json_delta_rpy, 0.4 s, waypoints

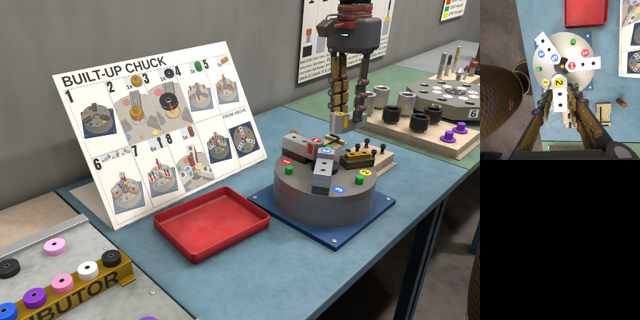R 465 171 200, -12 3 -99, 98 15 -12, 32. Camera -93 780 507, 75 -47 -47, -53 -85 1

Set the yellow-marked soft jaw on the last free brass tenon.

{"arm": {"position": {"x": -21.0, "y": -3.0, "z": -27.0}, "rotation": {"roll": 0.2, "pitch": 1.0, "yaw": -23.6}, "grip": 0.17}}
